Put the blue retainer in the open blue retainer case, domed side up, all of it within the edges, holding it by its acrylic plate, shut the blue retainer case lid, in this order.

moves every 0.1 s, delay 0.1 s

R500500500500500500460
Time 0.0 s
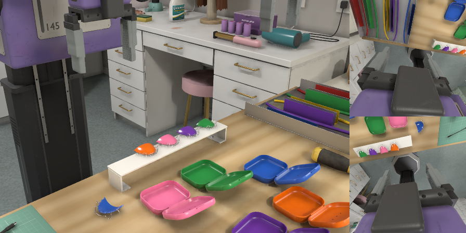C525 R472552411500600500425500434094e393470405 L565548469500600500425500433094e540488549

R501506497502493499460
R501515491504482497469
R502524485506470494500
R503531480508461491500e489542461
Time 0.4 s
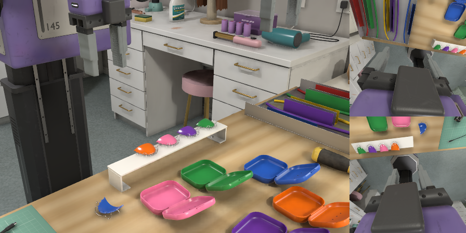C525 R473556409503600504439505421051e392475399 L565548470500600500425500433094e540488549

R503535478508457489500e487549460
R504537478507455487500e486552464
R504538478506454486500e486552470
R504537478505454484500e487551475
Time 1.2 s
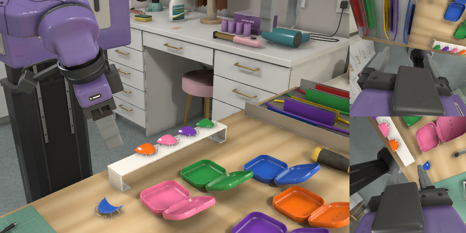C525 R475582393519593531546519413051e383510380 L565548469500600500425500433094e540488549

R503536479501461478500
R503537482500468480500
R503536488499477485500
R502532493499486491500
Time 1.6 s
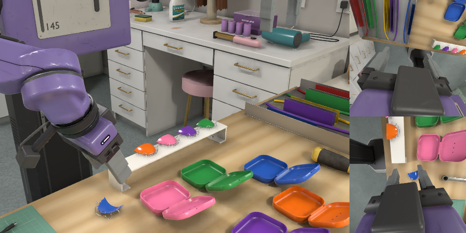C525 R476595386526588541580504440051e383522379 L565548469500600500425500433094e540488549

R501523497499493495500
R501513499
hold
hold
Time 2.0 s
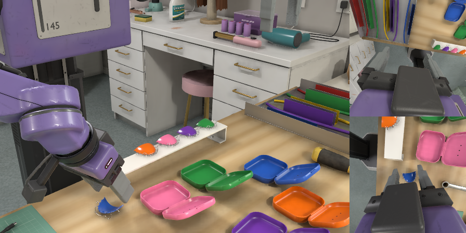C525 R476602385527587542584500446051e384525378 L565548469500600500425500433094e540488549

hold
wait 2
R500506500
R499512500500499500500
R499516500
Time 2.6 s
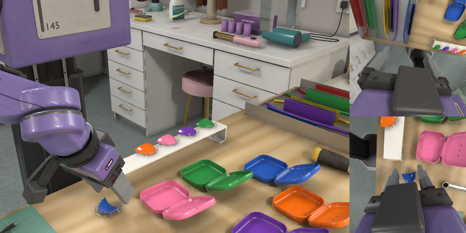C525 R476603386527587542584500446051e384526378 L565548469500600500425500433094e540488549

R500514500
hold
R500504500
hold
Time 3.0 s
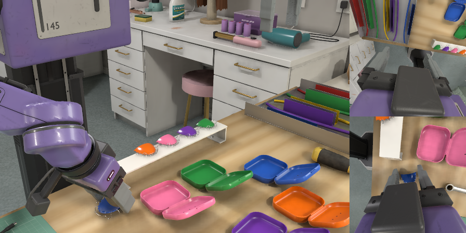C525 R476607386527587542584500446051e385527378 L565548469500600500425500433094e540488549

R499500500500500500497
R500500500500500500496
hold
R500500500500500500497
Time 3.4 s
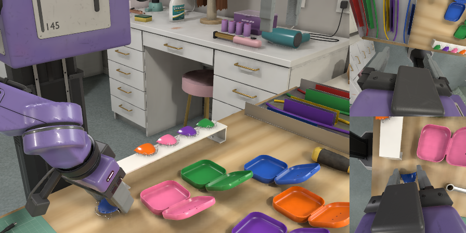C525 R476607385527587542584500446047e385527378 L565548469500600500425500433094e540488549

hold
R500500500500500500497
hold
hold
hold
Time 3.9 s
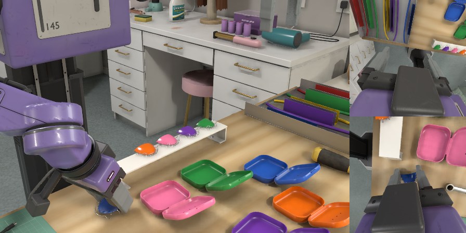C525 R476607385527587542584500446044e385527378 L565548469500600500425500433094e540488549

hold
R500486500e496498500
R500473500500501500500
R502462500499507502500
R505461501497516504500
R509469502495527507500
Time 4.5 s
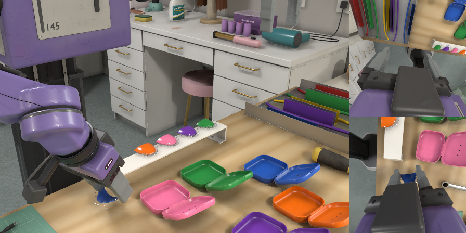C525 R476598385528587540582501442044e382523379 L565548469500600500425500433094e540488549

R511480503494537508500e497473503
R513490503493543507500e503475503
R514495503493546505500e508473504
R514497502494547502500e513472505
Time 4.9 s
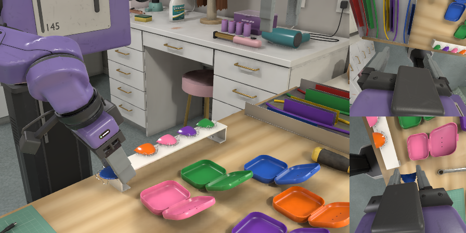C525 R480591386533592519549501413044e383513380 L565548469500600500425500433094e540488549

R514499502495547499500e517472506
R513499502495547496500e522472508
R513499503496547493500e526474509
R513500503496547490500e529479509
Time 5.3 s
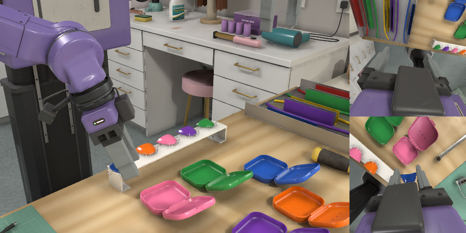C525 R485591387537592492493494400044e390503382 L565548469500600500425500433094e540488549

R513502502496547487500e533487508
R513509502496545485500e536498506
R512516503497542483500
R507525504498529487500
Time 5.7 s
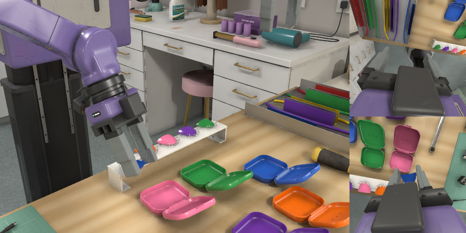C525 R490593387539586466441495420044e403501384 L565548469500600500425500433094e540488549

R500527506499516492500
R492520509499506496500
R487507513500502499500
R489494512501501501500
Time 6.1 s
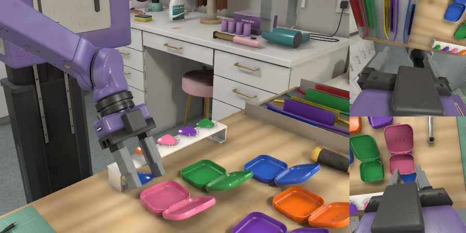C525 R490601390539581456426500433044e408505384 L565548469500600500425500433094e540488549

R493486509503500503500
R494484507505500505500
R492485508508500507496
R489488512510500509508e490489502
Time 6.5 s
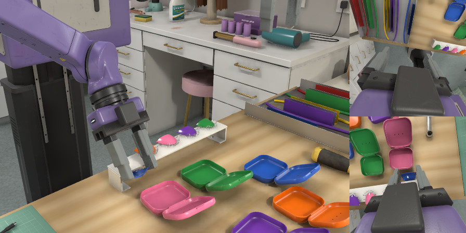C525 R487596393536584459425500433044e405501385 L565548469500600500425500433094e540488549

R487492514511500510500e492493501
R486497516511500510500e495495501
R486503516511500510500e498499500
R487507515510500509500e500502499
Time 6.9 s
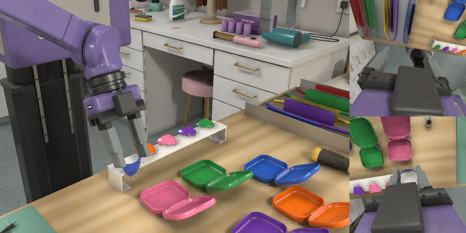C525 R482594398526592471425500434044e403498385 L565548469500600500425500433094e540488549

R488506513508500507500e500503499
R492494508e495498500
R499481505502500502500
R516474504
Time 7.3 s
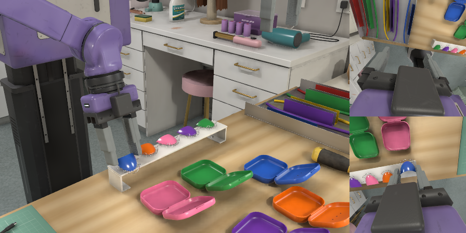C525 R479594402519596479425500434044e402498385 L565548469500600500425500433094e540488549

R534476505499500500500
R550485508498500499500e539498513
R558493509498499498500
R561498510498499497500
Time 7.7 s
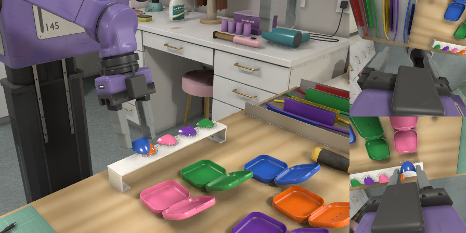C525 R491587404519596478425499434044e413496390 L565548469500600500425500433094e540488549

R561499510498499497500e547513520
R561499510498499497500e546516522
R561500510498499497500e544520523
R562500510498499497500e543521527
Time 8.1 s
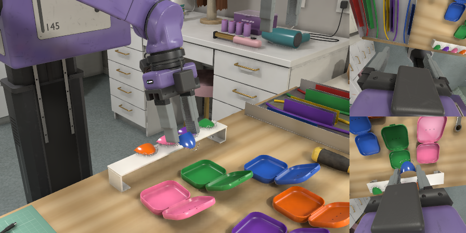C525 R512586407521595476426499433044e430501397 L565548469500600500425500433094e540488549

R562500510498499497500e542524530
R562500509498499497500e542527535
R560504509497499497500e540532539
R551517508497499497500
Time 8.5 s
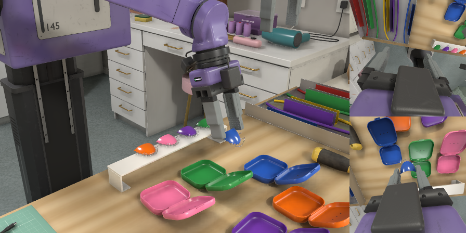C525 R534586410523594475427500432044e445511409 L565548469500600500425500433094e540488549

R539531506498499497500
R523537502
R510534500
R502521499
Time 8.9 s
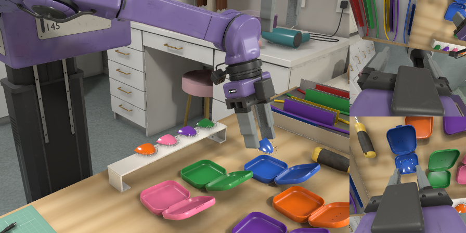C525 R547596412525593473427500432044e453523419 L565548469500600500425500433094e540488549

R500510499
hold
hold
hold
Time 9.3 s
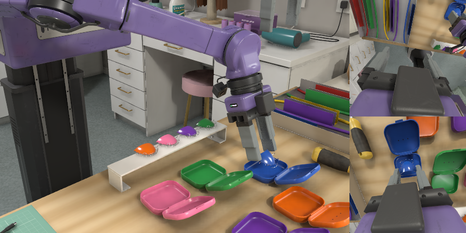C525 R547600412526593473427500431044e453524419 L565548469500600500425500433094e540488549

R500505499
R501510498
R501514498
R500514499
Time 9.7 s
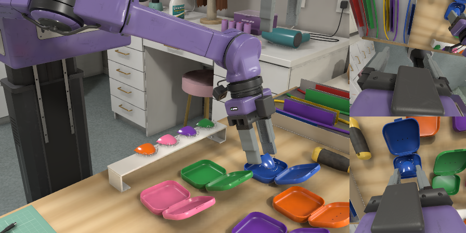C525 R548603411526593473427500431044e454526420 L565548469500600500425500433094e540488549

R499513501
R498510502
R499506501
R499503500
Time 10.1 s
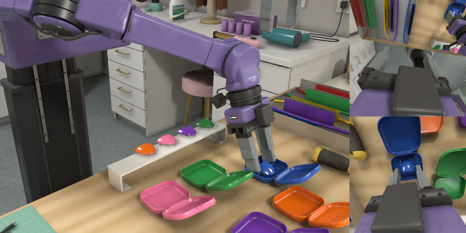C525 R547607412526593473427500431044e454528420 L565548469500600500425500433094e540488549

hold
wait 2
R500500500500500500510
R500500500500500500504
R500496501
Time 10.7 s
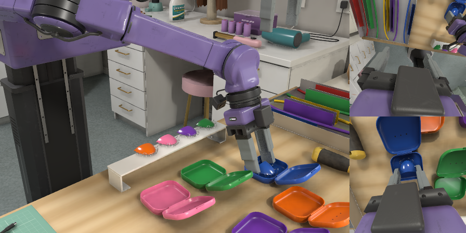C525 R547607412526593473427500431044e454528420 L565548469500600500425500433094e540488549

R500487500e498494496
R500477500e496488493
R499468500e495483491
R500471500e498483496
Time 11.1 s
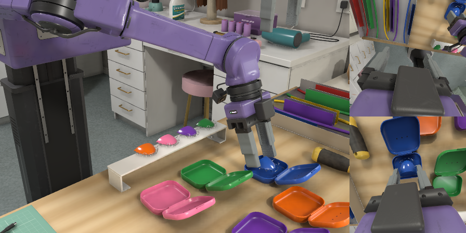C525 R547600412526593473427500431048e453525418 L565548469500600500425500433094e540488549

R500482500e498489498
R500493500e499495500
Re499500499
hold
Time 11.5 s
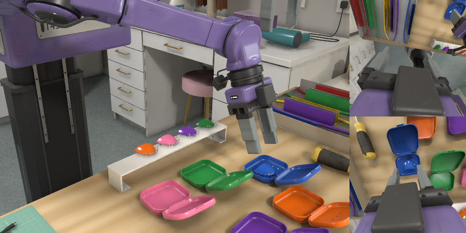C525 R547596412526593473427500431048e453522418 L565548469500600500425500433094e540488549

hold
hold
hold
R492489499 L499506489500500500497
R482478497500500501540 L499513477499500499500
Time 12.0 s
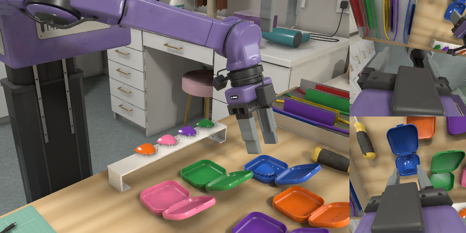C525 R547596412526593473427500431048e452521417 L565548469500600500425500433094e540488549

R464470490502500502540 L498522461498500498500
R448472483504501503540e461460457 L497528449498499497500
R436475476505501504510e451463452 L497533441498499497500
R430479474506501505500e447469455 L497535437497499497500
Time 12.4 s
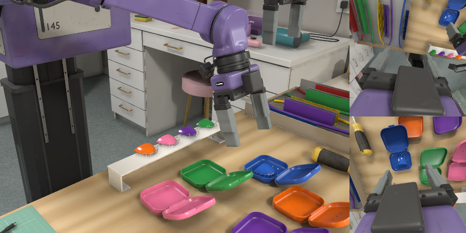C525 R534586408524594475427500432094e440508404 L564556456502600499426500433091e541487533

R429480473506501506500e443474460 L497536436
R428481474506501507500e440478465 L497536437496500497500
R428481473506501507500e438483470 L497537437496500497500
R428482473506501507500e436487475 L496536436496499497500
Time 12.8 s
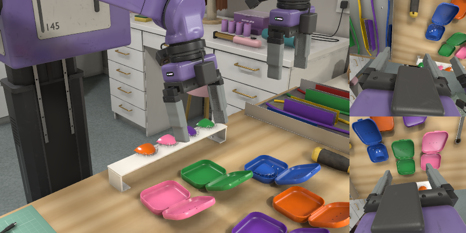C525 R509579399519596481426501432094e419499391 L563569434504600496426501432091e541492512

R429483473506501506500e435491480 L496536436496499497500
R433484475505501506500e437494485 L497536436496499497500
R444486480504501505500e447498490 L498536438496500497500
R457489485503501505500 L498536444496500497500
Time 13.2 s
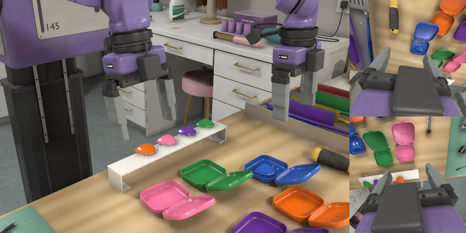C525 R485573391513598487426501433094e396497385 L562581411507600493427501432091e536505490

R474494491 L499534459
R488497496 L500529475
L501519488
L502510495
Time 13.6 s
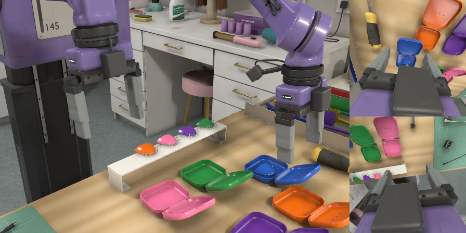C525 R476571388510599489425500433094e390496385 L561593398509599491427500432091e529518479

hold
hold
hold
hold
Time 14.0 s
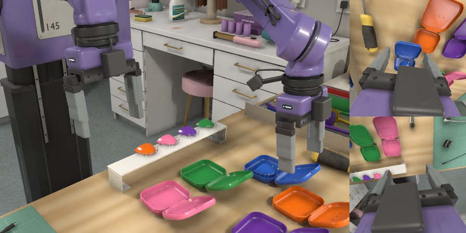C525 R476571388509599489425500434094e390496385 L561594397509599490427500432091e529519479

hold
L501508499
R500500500 L501516498
L501522497
L501520497
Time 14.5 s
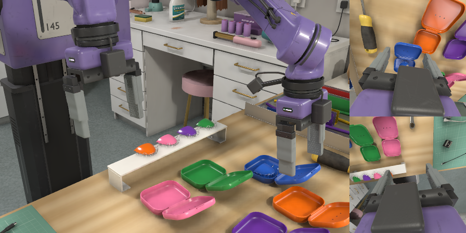C525 R476571388509599489425500434094e390496385 L562598397509599490427500432091e528522478

L501514498
L501506499499500500486
hold
hold
